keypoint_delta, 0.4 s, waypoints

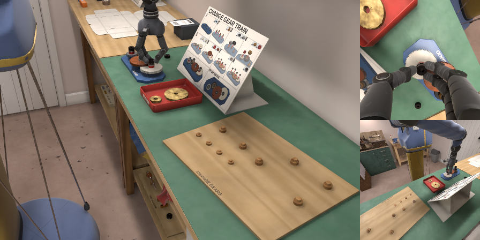R -112 629 1455, -1 100 2, -95 -1 30, 16, tips 0 -19 176, 15 20 178, -15 20 177. Base. Camera 1571, 0 54 84, 100 -1 0

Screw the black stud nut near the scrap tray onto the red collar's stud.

R499501498474500490524500507t500508496i500492497m500492498 B500500500
